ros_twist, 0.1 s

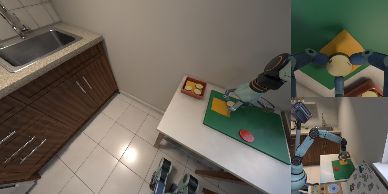R 525 -16 60, 2 2 -100, -28 96 1, 40, tips 0 -29 133, 24 14 133, -24 14 133. Base. Camera 66 246 514, 49 29 -82, 50 -86 0

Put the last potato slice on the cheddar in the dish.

twist: {linear: {x: 0.087, y: 0.207, z: -0.002}, angular: {x: 0.11, y: -0.16, z: 0.00}}
gripper: {position: 0.037}
thumb: {thumb_x: 0.000, thumb_y: 0.000, thumb_z: 0.000}
index: {index_x: 0.000, index_y: 0.000, index_z: 0.000}
middle: {middle_x: 0.000, middle_y: 0.000, middle_z: 0.000}
cmd_vel: {linear: {x: 0.000, y: 0.000}, angular: {z: 0.00}}
